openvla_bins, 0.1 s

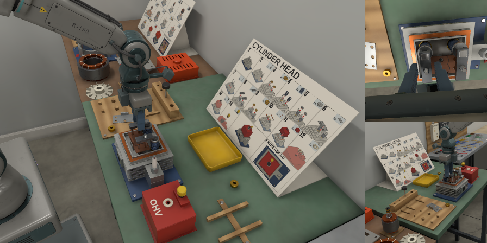R -124 1 785, -4 75 66, 41 61 -67, 29. Base. Camera 1454, 5 -75 -66

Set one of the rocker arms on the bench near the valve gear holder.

128 128 128 128 128 128 66 128 128 128
